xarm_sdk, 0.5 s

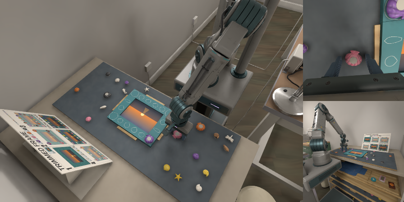R 441 63 29, 0 1 -100, -3 -100 -1, 59. Base. Camera 817 228 864, -45 -37 -82, -59 81 -4
arm.set_servo_cartesian([441.1, 62.6, 28.9, -179.6, -0.2, -1.7])
arm.set_gripper_position(458)
base.move(0.0, 0.0, 0.0)

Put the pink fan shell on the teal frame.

arm.set_gripper_position(236)
